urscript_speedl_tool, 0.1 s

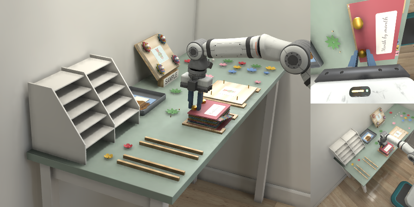R 172 759 1768, 0 100 0, 87 0 -49, 23. Base. Camera 823, 1 39 92, 100 -3 0

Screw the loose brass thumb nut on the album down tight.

speedl(in_tool([0.000, 0.000, 0.000, 0.00, 0.01, 2.22]), a=5)
rq_move(255)
set_base([0.000, 0.000, 0.00])
